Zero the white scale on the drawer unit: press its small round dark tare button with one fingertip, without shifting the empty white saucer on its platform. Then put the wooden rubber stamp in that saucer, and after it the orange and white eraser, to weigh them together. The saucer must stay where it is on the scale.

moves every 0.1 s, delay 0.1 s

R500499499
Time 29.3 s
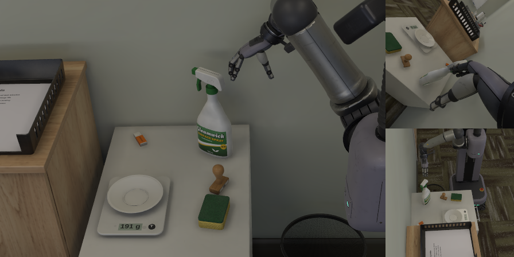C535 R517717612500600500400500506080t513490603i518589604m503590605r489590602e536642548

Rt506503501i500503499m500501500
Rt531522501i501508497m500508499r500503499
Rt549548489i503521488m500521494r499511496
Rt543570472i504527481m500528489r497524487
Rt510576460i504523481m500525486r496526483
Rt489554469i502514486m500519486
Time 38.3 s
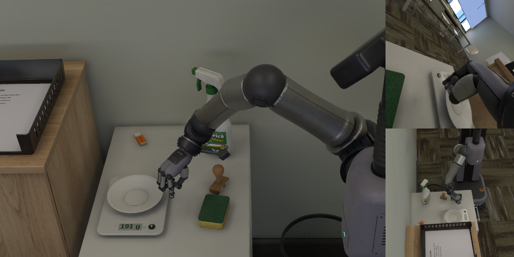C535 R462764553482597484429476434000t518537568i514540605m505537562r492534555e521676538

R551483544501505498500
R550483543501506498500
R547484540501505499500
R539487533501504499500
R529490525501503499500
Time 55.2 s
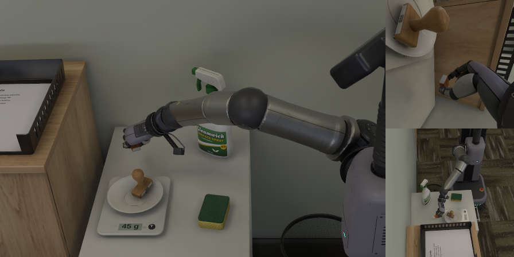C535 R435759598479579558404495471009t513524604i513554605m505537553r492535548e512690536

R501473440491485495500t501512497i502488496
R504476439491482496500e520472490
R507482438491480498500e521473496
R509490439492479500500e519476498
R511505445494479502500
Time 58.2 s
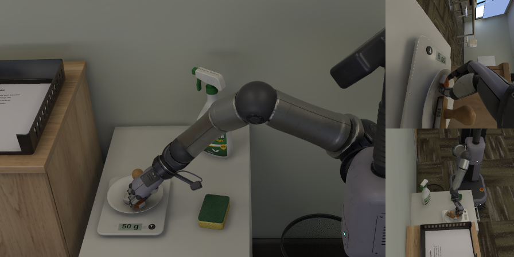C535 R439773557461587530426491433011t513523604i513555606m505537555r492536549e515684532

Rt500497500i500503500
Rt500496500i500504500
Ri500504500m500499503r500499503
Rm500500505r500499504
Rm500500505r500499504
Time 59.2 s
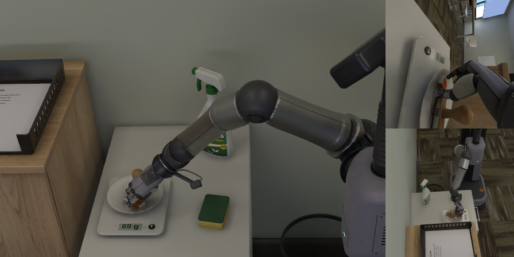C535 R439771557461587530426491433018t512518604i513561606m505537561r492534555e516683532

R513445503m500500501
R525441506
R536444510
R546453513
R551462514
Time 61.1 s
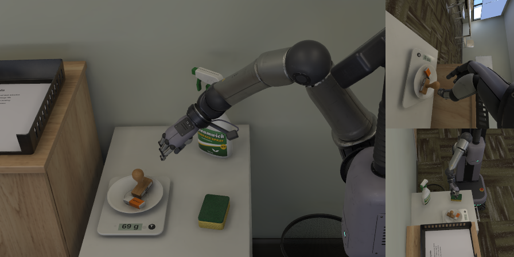C535 R463741564461587531426491433018t512518604i513561606m505537562r492534555e541660529

hold
hold
hold
hold
hold
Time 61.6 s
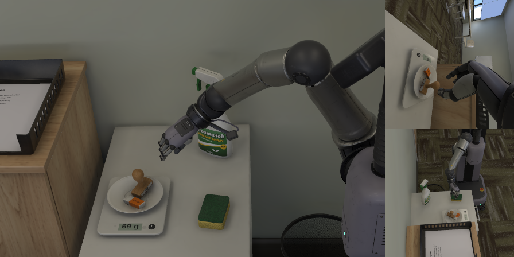C535 R463741564461587531426491433018t512518604i513561606m505537562r492534555e541660529

hold
hold
hold
hold
hold
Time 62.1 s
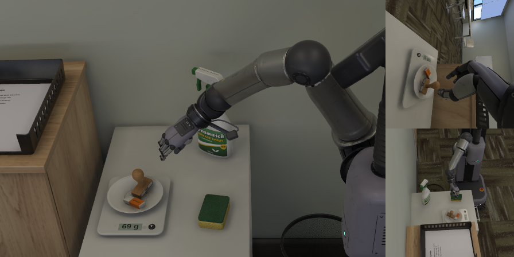C535 R463741564461587531426491433018t512518604i513561606m505537562r492534555e541660529

done
